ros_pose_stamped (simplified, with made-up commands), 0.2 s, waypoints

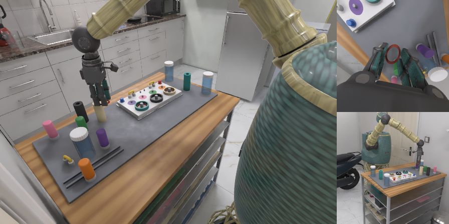R 752 50 155, 1 1 -100, -58 82 0, 35. Base. Camera 168 403 546, 47 -65 -60, -82 -57 -2
pose: {position: {x: 0.7519, y: 0.0502, z: 0.1553}, orientation: {x: -0.302, y: 0.953, z: 0.001, w: 0.005}}
gripper: {position: 0.0354}
base: {forward: 0.0000, left: 0.0000, turn_left: 0.000}

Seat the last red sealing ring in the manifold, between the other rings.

pose: {position: {x: 0.7392, y: -0.0026, z: 0.1514}, orientation: {x: -0.315, y: 0.949, z: -0.002, w: 0.002}}
gripper: {position: 0.0345}
